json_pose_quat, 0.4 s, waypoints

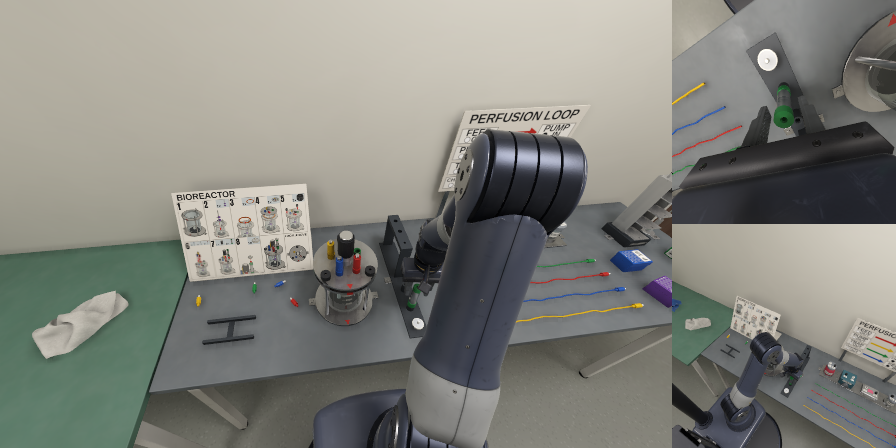R 409 -133 103, -1 0 -100, 16 99 0, 42. Base. Head -7 44. Camera 23 143 763, 72 -8 -69, -11 -99 0
{"arm": {"position": [0.409, -0.133, 0.103], "rotation": [0.004, -0.081, -0.997, -0.001], "gripper": 0.042}, "base": [0.000, 0.000, 0.000], "head": [-0.115, 0.760]}

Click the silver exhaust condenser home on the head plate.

{"arm": {"position": [0.410, -0.133, 0.104], "rotation": [0.003, -0.081, -0.997, -0.001], "gripper": 0.004}}
